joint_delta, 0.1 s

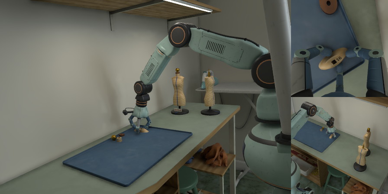R joints 4 52 78 4 28 53, 630 -46 6, 24 0 -97, 49 -87 12, 38, tips 0 -29 131, 22 13 130, -23 14 131. Torso joints 265. Base. Camera -126 884 419, 58 -79 -19, -81 -58 -9

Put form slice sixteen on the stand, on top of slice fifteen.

R500493505495499504484t500503500i498499500m503497499 B500500500
